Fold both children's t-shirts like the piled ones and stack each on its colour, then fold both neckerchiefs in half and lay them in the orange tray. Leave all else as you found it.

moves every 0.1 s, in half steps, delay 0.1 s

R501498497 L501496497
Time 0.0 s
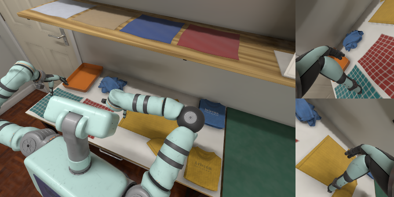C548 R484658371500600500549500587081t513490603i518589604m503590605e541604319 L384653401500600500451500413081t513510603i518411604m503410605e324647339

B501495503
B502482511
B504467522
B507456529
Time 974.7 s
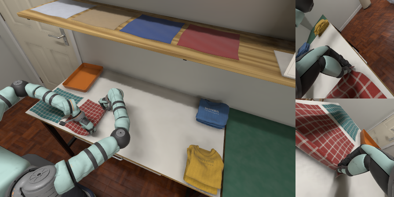C548 R437705409497600501411496545000t512531605i518540605m503540606e475657329 L426703361500600500408500539000t512465604i518458605m503460605e336649395

R489488502502498496500 L476484506
R488486503502498496500 L471482510
R488486503499500496500 L471482510
R486484504499500496500 L472476509
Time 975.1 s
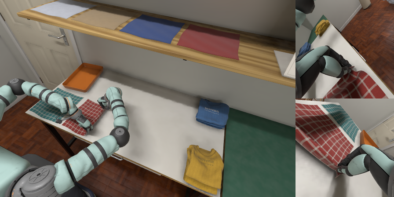C548 R435702410500600502410499544000t512531605i518540605m503540606e474656330 L420700363500600500408500538000t512465604i518458605m503460605e330647396

R483480506502498496500 L473472510
R481478508502498496500 L471470510
R481478508 L471470510
R481478508501500497500 L471470510
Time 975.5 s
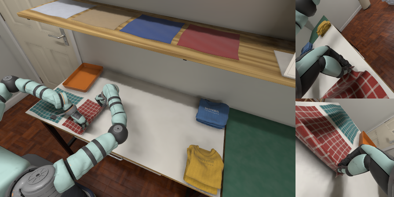C548 R432699412502600503410501543000t512531605i518540605m503540606e473654332 L415694366500600500408500538000t512465604i518458605m503460605e325644397

R481480508501498494500 L471472510
R481480508 L471474510
R481480508502500496500 L469476508
R482486509502500496500 L469482511
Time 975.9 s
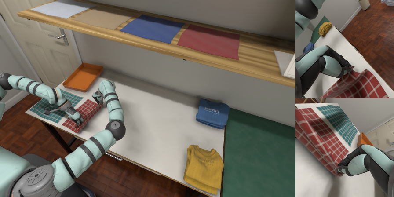C548 R427695414505600504410503543000t512532605i518540605m503540606e470651335 L408688369500600500408500538000t512465604i518458605m503460605e317640398

R482492509502498496500 L471488510
R481496508501498494500 L471492510
R481496508 L469496508
R480500510502500496500 L468504509
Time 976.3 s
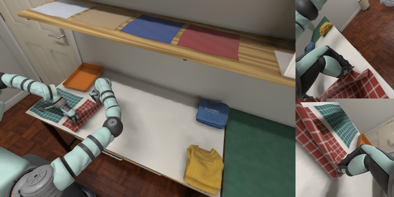C548 R424694416508600504409506542000t512532605i518540605m503540606e467650338 L402687371500600500408501539000t512465604i518458605m503460605e311640398

R480506510502498496500e479498516 L468512509
R482510509501498494500 L468516509
R482512509i495473482 L468516509
R486510507502500496500 L471516507
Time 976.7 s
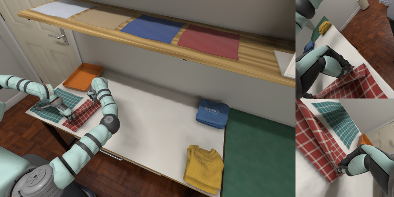C548 R419696419511599505409508541000t512532605i518540605m503540606e462649341 L394691375500600500408501539000t512465604i518458605m502459606e302642398

R489510505 L477516505
R491510504502500496500 L481516503
R492512505 L481518503
R490512507501498497500 L481518503e483506497
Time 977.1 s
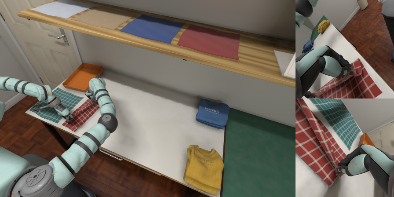C548 R416699420514599506409510541000t512532605i518540605m503540606e461650343 L390694377500600500408500539000t512465604i518458605m502458606e298644398

R490512507502498496500 L479518504
R490514507 L476522504
R490518507502500496500 L476526504
R490518507 L477526505m503516490
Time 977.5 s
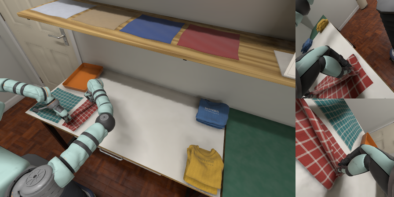C548 R414702422515599506409511541000t513532605i518540605m503540606e457651344 L386699379501600500408501539000t511465604i518458605m502457606e294646397

R490516507502498496500 L479526504i496527483
R496510505 L486516500
Rt506541474
hold
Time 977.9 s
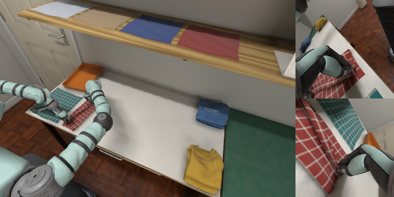C548 R411705423517598507409513540000t513532605i518540605m503540606e454653346 L382704380501600500408501539000t511466604i518458605m502457606e290649396

hold
R506498498
hold
L498498494
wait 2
